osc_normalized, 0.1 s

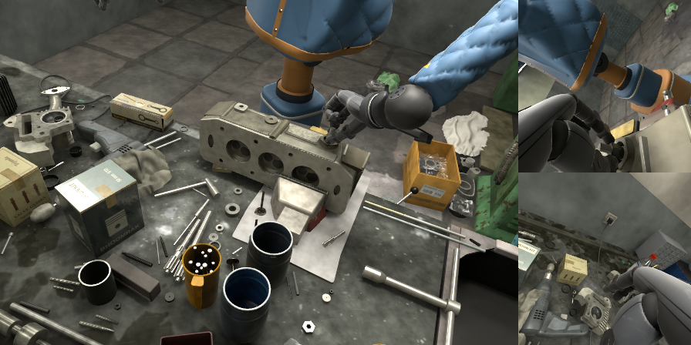R 524 79 366, 0 0 -100, 100 0 0, 96, tips 17 -13 122, 29 106 123, 6 107 125, -18 107 121. L 220 425 181, 28 -36 -89, 45 87 -20, 4, tips 17 -32 123, 25 -62 125, 6 -44 75, -13 -40 66. Camera 712 892 647, -42 -61 -68, -87 49 9

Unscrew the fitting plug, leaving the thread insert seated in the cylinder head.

[0.000, 0.000, 0.000, 0.000, 0.000, 0.000, -1.00, 0.000, 0.000, 0.000, 0.000, 0.000, 0.000, 0.000, 0.000, 0.000, 0.000, 0.000, 0.000, 0.000, 0.000, -0.004, 0.000, 0.000, 0.000, 1.00, -0.001, -0.022, -0.012, -0.007, 0.060, -0.016, 0.000, 0.000, 0.000, 0.000, 0.000, 0.000]
